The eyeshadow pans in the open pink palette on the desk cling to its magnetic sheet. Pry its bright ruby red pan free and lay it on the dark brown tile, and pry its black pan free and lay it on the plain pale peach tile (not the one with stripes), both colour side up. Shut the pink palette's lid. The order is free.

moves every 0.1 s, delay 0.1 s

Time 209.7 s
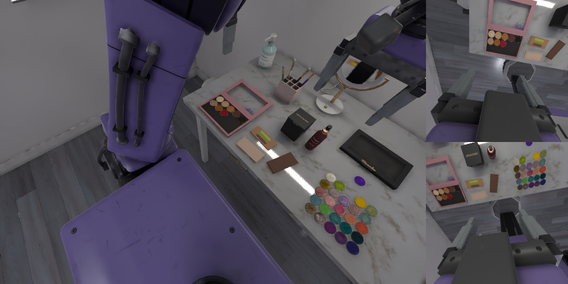C560 R561560305500600500562500422094e584525227 L502572372500600500562500422094e496506289

hold
L500501499
L499506498498499501500
L497514496495498503500e497499510
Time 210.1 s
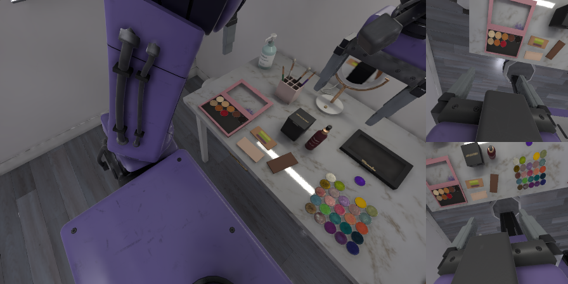C560 R561560305500600500562500422094e584525227 L502572372500600500562500422094e496506289

L494525493490496506500e494499518
L492535490487495508500e491499525
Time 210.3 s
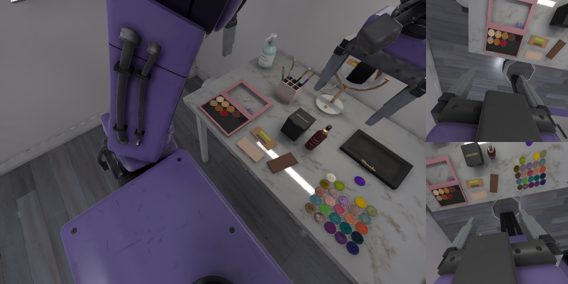C560 R561560305500600500562500422094e584525227 L501574372499600498563499422094e496506290

L489544486484494511500e489501532
L488550481482494514500e487503539
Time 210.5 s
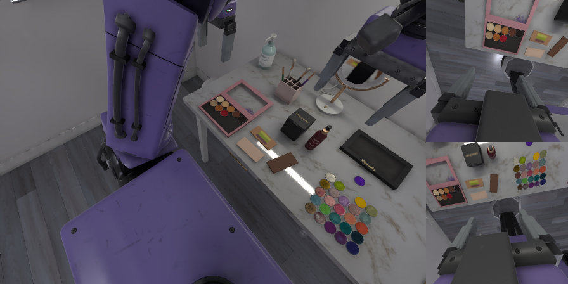C560 R561560305500600500562500422094e584525227 L500579370495599491565496424094e495505294

L487555476480495517500e484505545
L487556472480496518500e480509550
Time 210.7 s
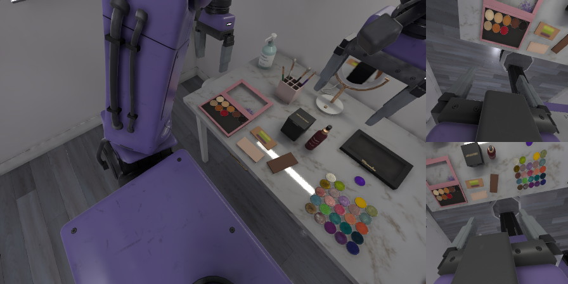C560 R561560305500600500562500422094e584525227 L499585368490598483567494426094e493506300

L487557470482498519500e477513554
L488555469484500519500e473518556
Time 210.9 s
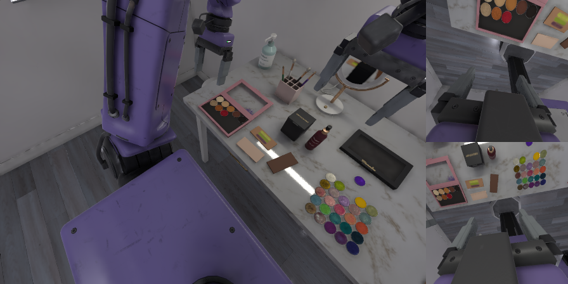C560 R561560305500600500562500422094e584525227 L496597363478592468571492430094e490507308

L491553469488502518500e470524557
L496550472492503516500e466530557
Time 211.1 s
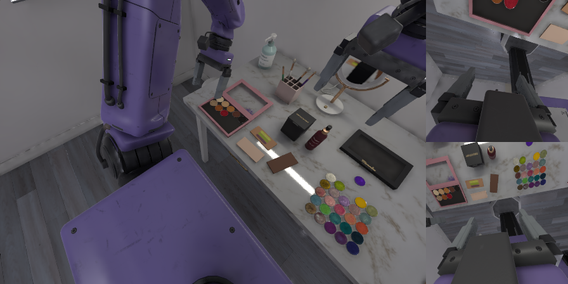C561 R561560305500600500562500422094e584525227 L494607358468586459572493431094e486510317

L501546475497504513500e463535555
L507542481502503508500e460540551
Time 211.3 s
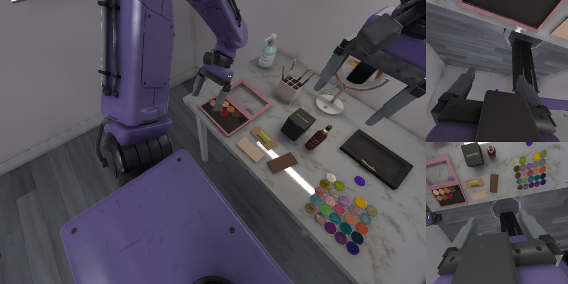C561 R561560305500600500562500422094e584525227 L493613354461580455572496430094e481514327

L513538486507502503500e457544546
L519534493512499498500e455548540
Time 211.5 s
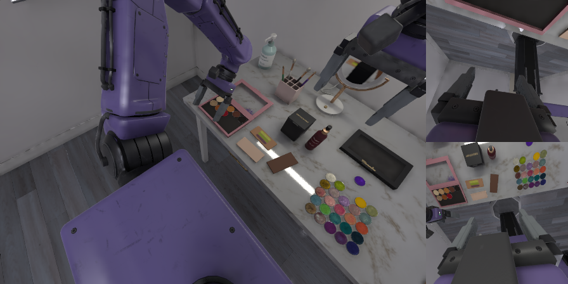C561 R561560305500600500562500422094e584525227 L493623349453576455570501428094e474521336

L524529499516495494500e453549533
L528523507519491491500e452551527
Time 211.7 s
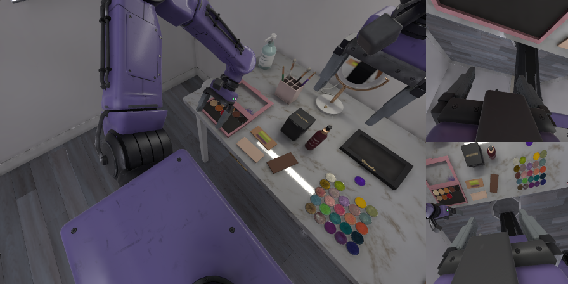C561 R561560305500600500562500422094e584525227 L496629347452578460569505428094e467528344

L529517513521486488500e453552520
L529511520521482486500e454550513
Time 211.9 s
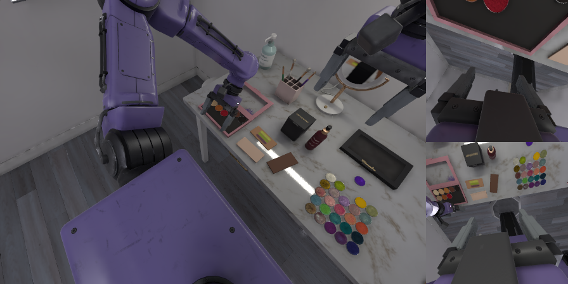C561 R561560305500600500562500422094e584525227 L501634347457584466572509431094e459537349

L526505526521478485500e456547507
L522500530520476485500e459544502
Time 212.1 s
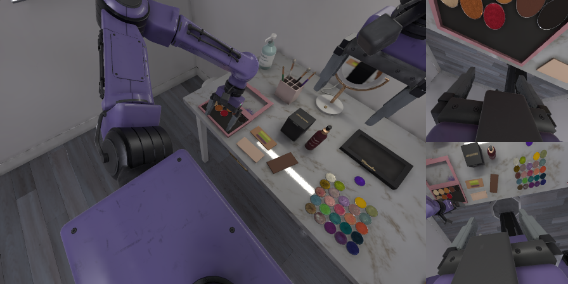C561 R561560305500600500562500422094e584525227 L506636350466590474579512440094e452545351

L517496532519475485500e463540498
L511494532517476487500e467535495
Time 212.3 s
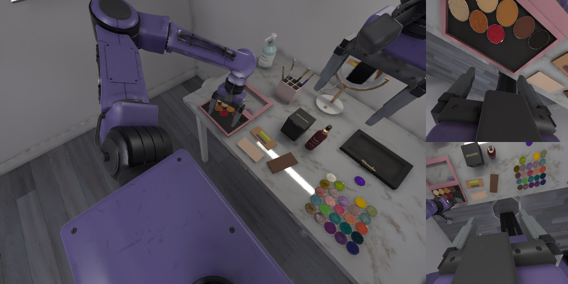C561 R561560305500600500562500422094e584525227 L509636354475594479585511449094e445553352

L506492530514478488500e471529493
L503492526512481490500e477523493
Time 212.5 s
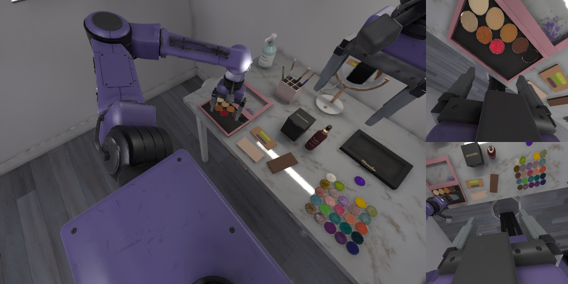C561 R561560305500600500562500422094e584525227 L512635361488599488594507467094e439559351

L501493521509485493500e482517494
L500495514506489495500
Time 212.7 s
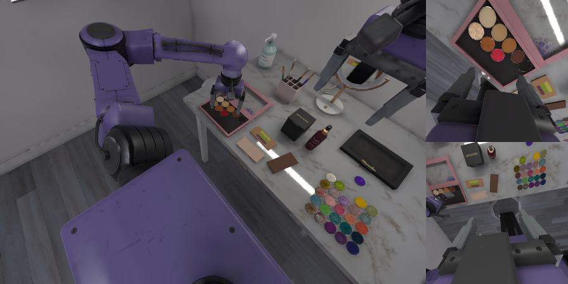C561 R561560305500600500562500422094e584525227 L513634366495600495598503479094e435563350

L500497508
hold
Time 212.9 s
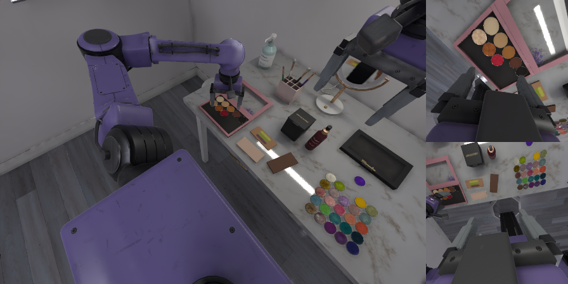C560 R561560305500600500562500422094e584525227 L513633369499600499599501486094e433566349

hold
L500500500
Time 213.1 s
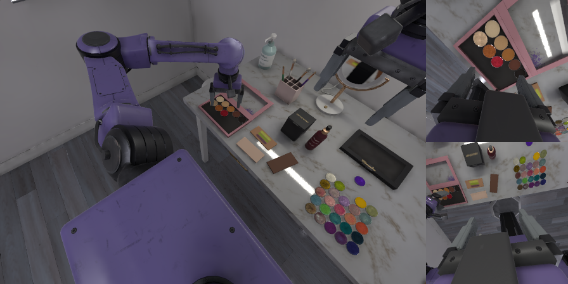C561 R561560305500600500562500422094e584525227 L513633369500600500599500488094e432566349

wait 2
L499512500500500500460
L499524499500500500460
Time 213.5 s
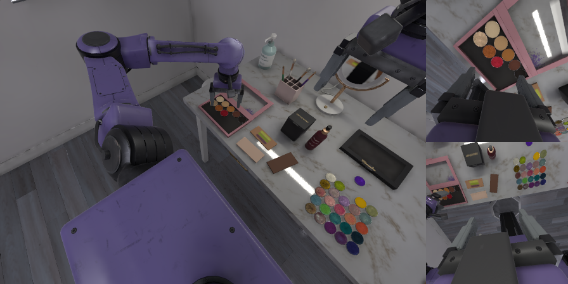C561 R561560305500600500562500422094e584525227 L513633369500600500599500488094e432566349

L499536499500500500460
L500540499501501500488
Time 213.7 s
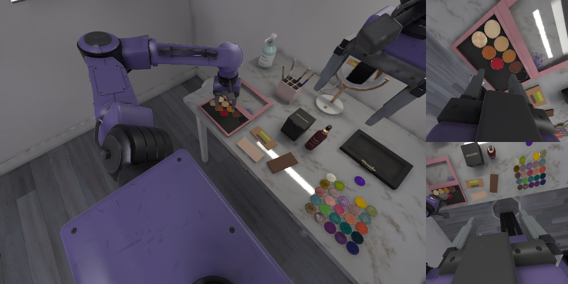C560 R561560305500600500562500422094e584525227 L512637369500600500599500488046e432567349

L500536499
L500527499
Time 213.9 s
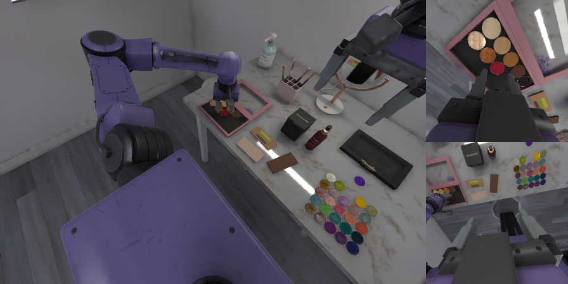C561 R561560305500600500562500422094e584525227 L512644369500600500599500488043e434566350

L500515499500500500500
hold
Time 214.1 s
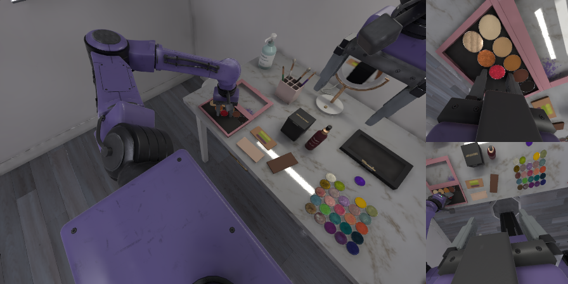C561 R561560305500600500562500422094e584525227 L512649369500600500599500488043e435566351

hold
hold
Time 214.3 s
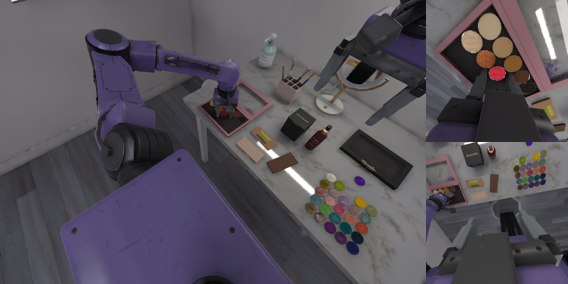C560 R561560305500600500562500422094e584525227 L512649369500600500599500488043e436566351

L500501500500500500488
hold
hold
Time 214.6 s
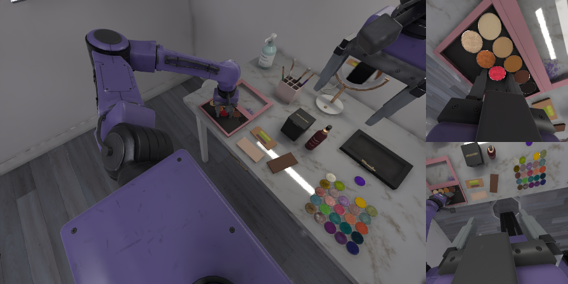C560 R561560305500600500562500422094e584525227 L513649369500600500599500488042e436566351

L499501500500500500494
L499500500500500501500
L500498500501500505500
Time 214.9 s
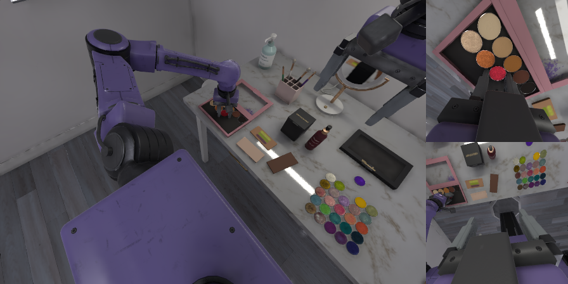C560 R561560305500600500562500422094e584525227 L513649369500600500599500488035e436566351

L500495499501500509500
L504485496501500508500
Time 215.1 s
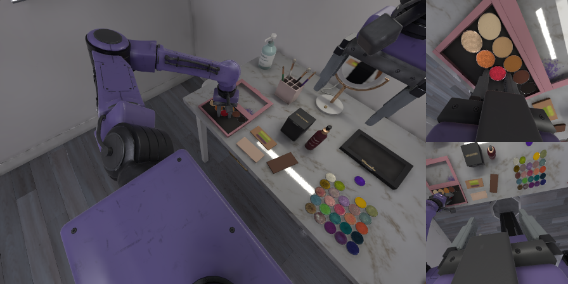C560 R561560305500600500562500422094e584525227 L512649369499600500599501488035e436566351

L510477489500499504500
L522479476500498500500
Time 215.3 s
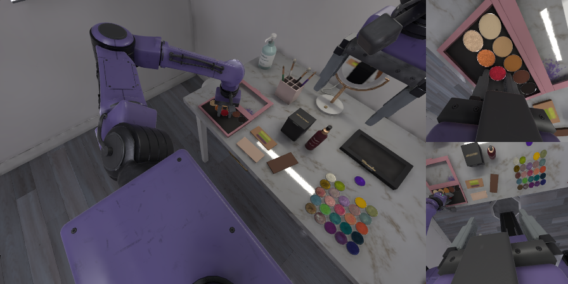C561 R561560305500600500562500422094e584525227 L513648369493600501599507488035e440563352

L534487462500496499500e529482506
L543495452500496498500e542478507
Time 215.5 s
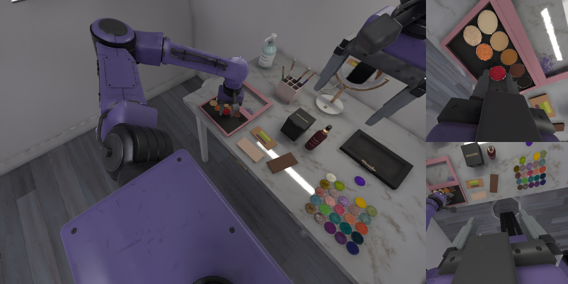C561 R561560305500600500562500422094e584525227 L515644366492600501599508489035e442561353

L547499448500496498500e550479506
L548500446499496497500e552482504
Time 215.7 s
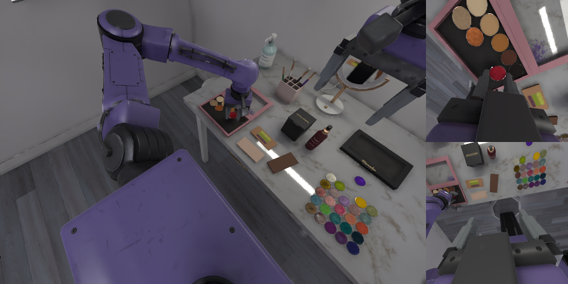C560 R561560305500600500562500422094e584525227 L521642361493600501599508491035e449557354

L548500446499495497500e555484501
L548500446499495497500e557485497
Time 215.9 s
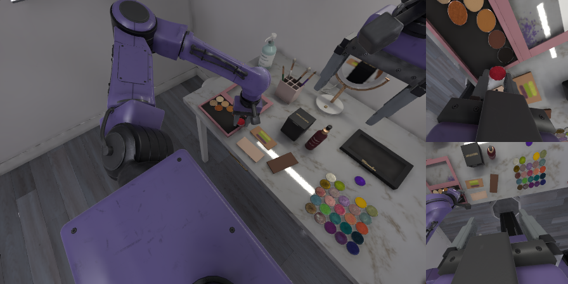C561 R561560305500600500562500422094e584525227 L528642352493600501600507493035e457553355

L548500446499495497500e558486493
L549500446500495497500e559489489
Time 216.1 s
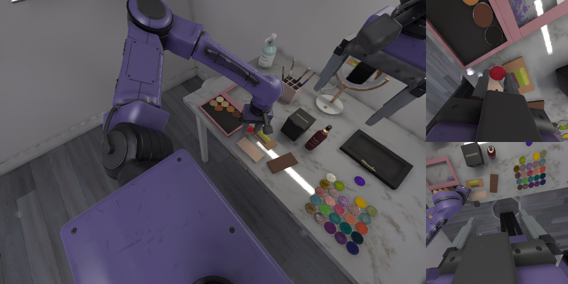C561 R561560305500600500562500422094e584525227 L538643341495600501600505497035e467551355

L549500446500495497500e559492485
L547501447499496497500e557495482
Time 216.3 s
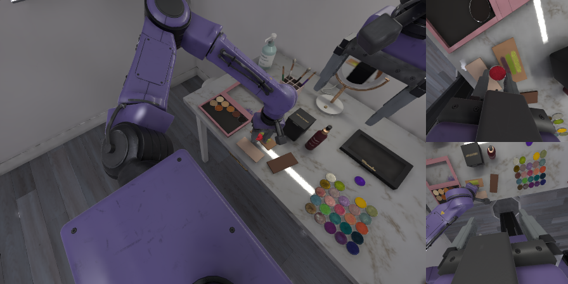C561 R561560305500600500562500422094e584525227 L544642334496600500600504499035e477548353

L545502450499496497500e554497479
L537506458499497497500e544500481
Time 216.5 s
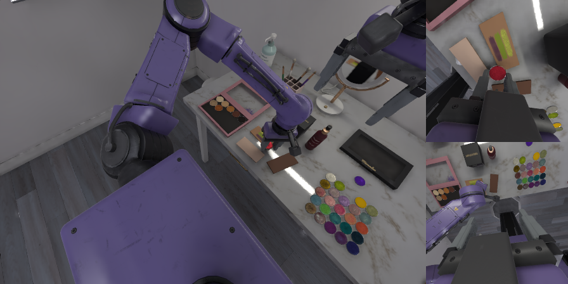C560 R561560305500600500562500422094e584525227 L554642323497600501600503502035e487547350

L528508468500497497500e534505485
L517507481e520505491
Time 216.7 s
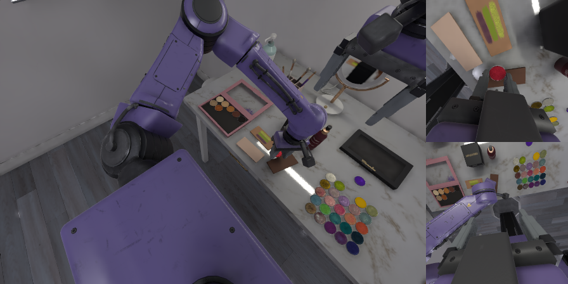C560 R561560305500600500562500422094e584525227 L561643315498600500600502504035e496547346

Le509503496
hold
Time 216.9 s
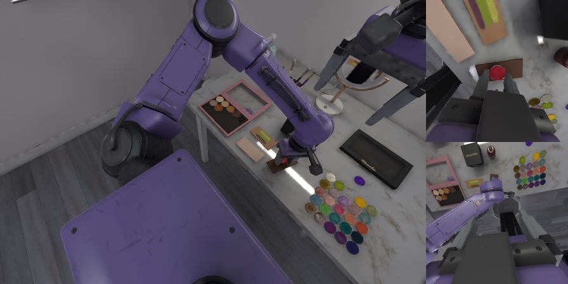C560 R561560305500600500562500422094e584525227 L565645311500600500600500506035e500548345

hold
hold
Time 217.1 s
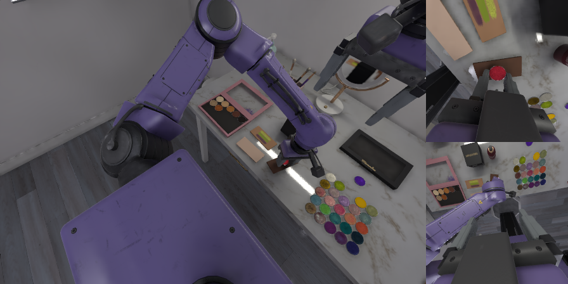C561 R561560305500600500562500422094e584525227 L565645310500600500600500506035e501548344

L500504500
L500507500
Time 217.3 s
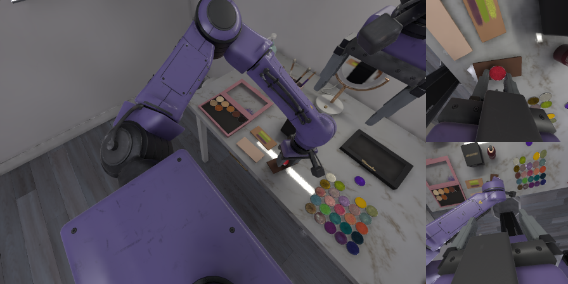C560 R561560305500600500562500422094e584525227 L565645310500600500600500506035e501548344

L500510500
L500509500
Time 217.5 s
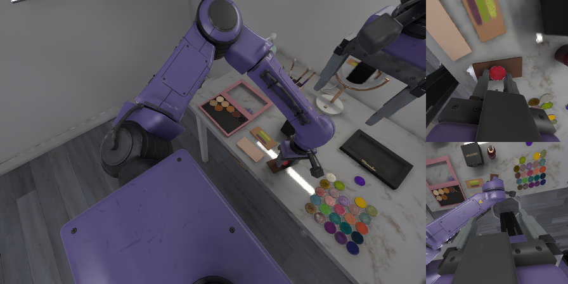C560 R561560305500600500562500422094e584525227 L565646310500600500600500506035e501548344

L500507500
L500503500
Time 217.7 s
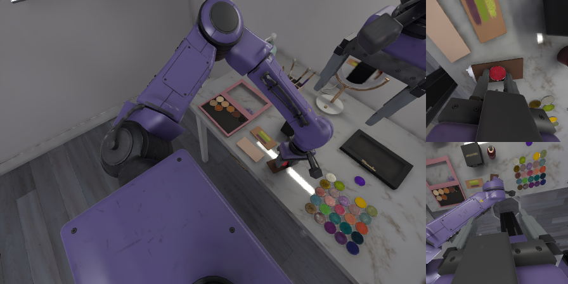C561 R561560305500600500562500422094e584525227 L565648310500600500600500506035e502549344

hold
hold
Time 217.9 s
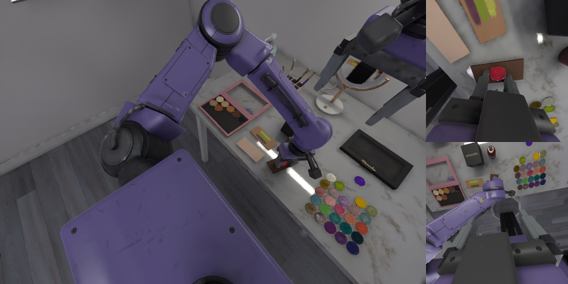C560 R561560305500600500562500422094e584525227 L565649310500600500600500506035e502550344

hold
L500500500500500500510
L500500500500500500509
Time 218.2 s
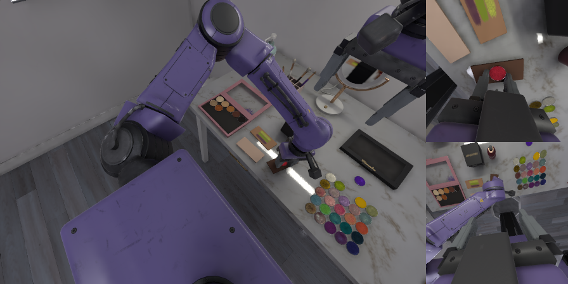C560 R561560305500600500562500422094e584525227 L565649310500600500600500506036e502549344

hold
hold
L499495501500499501500
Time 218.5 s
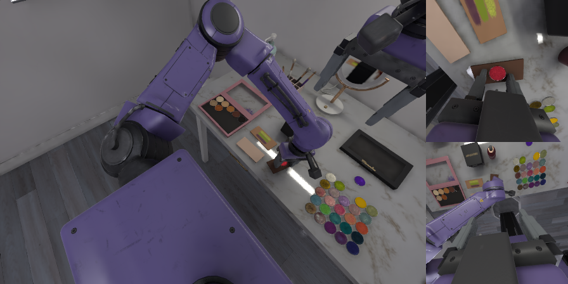C560 R561560305500600500562500422094e584525227 L565649310500600500600500506045e502550344

L496485505500498501500
L490477514500495503500
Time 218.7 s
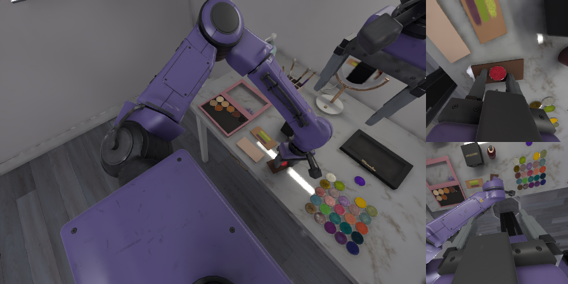C561 R561560305500600500562500422094e584525227 L565648311500600500600500506044e502549344

L480475528501491506500e475486508
L471481540501486509500e471489510
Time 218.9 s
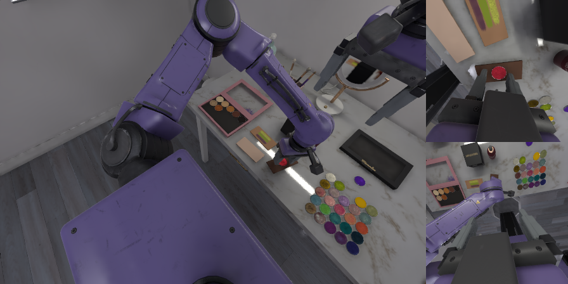C560 R561560305500600500562500422094e584525227 L564645312499600500600501508044e500547344

L464489548502483511500e470493511
L461495552502482511500e471495510
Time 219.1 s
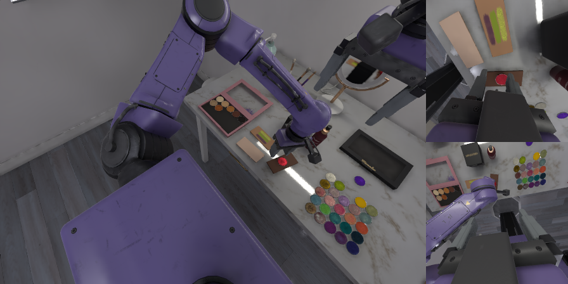C560 R561560305500600500562500422094e584525227 L560641318495600501599505515044e495545346

L460498554503482512500e473497509
L460500554503482512500e475499508
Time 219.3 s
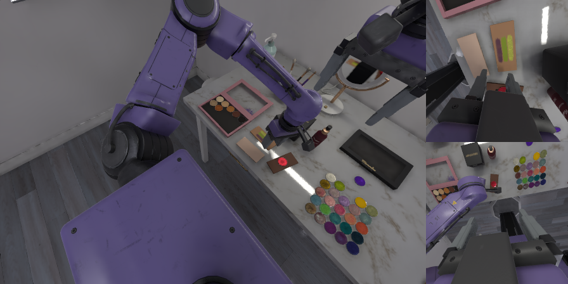C561 R561560305500600500562500422094e584525227 L552640329487599501595512528044e490544348

L460500554503481512500e478499506
L460500553502481512500e480501506
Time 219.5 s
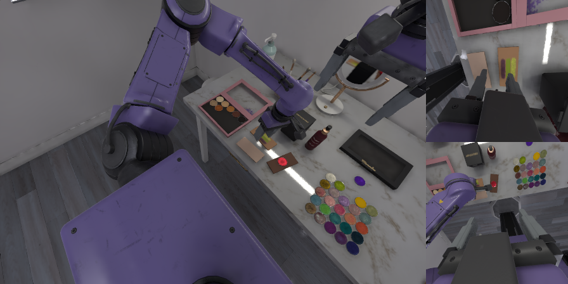C560 R561560305500600500562500422094e584525227 L545640338480598501591518538044e486544349

L461499552502482512500e483502505
L465499546502484511500e487502504
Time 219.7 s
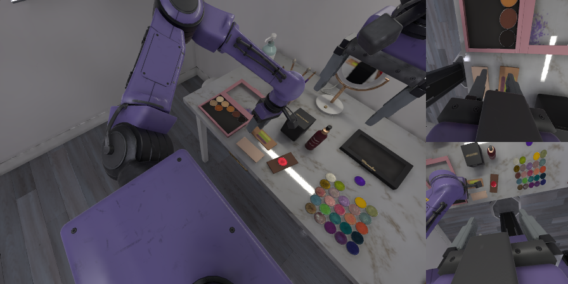C561 R561560305500600500562500422094e584525227 L540640345476597500586522546044e482544350

L471500538502487509500e491501502
L480500526502491506500e495501501
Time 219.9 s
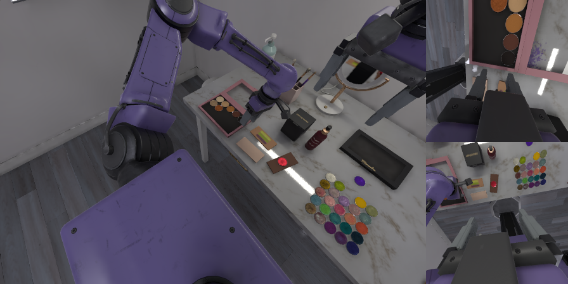C561 R561560305500600500562500422094e584525227 L534640353469595497580527554044e479544351

L489500515e497501501
L496499506501498502500
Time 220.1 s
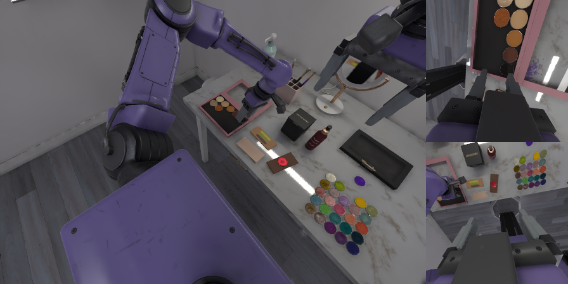C561 R561560305500600500562500422094e584525227 L530639359465594496574530560044e478544351

hold
hold
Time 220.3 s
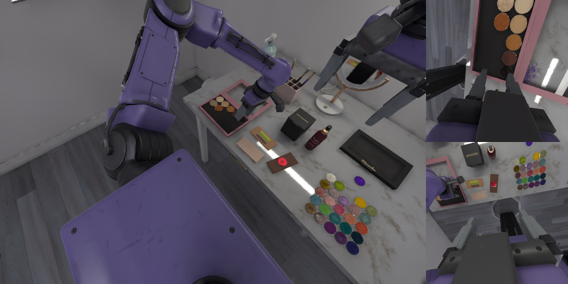C561 R561560305500600500562500422094e584525227 L529640360465593496573530561044e477545352

hold
L500510500
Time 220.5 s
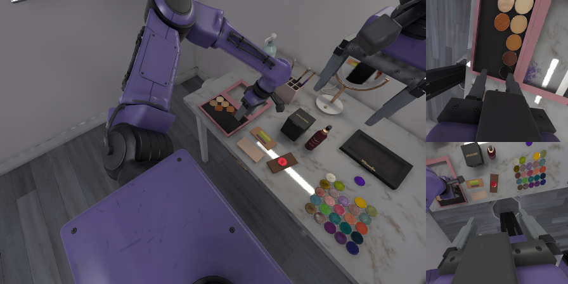C560 R561560305500600500562500422094e584525227 L529640360464593496573531561044e478545352

L500519500
L500522500
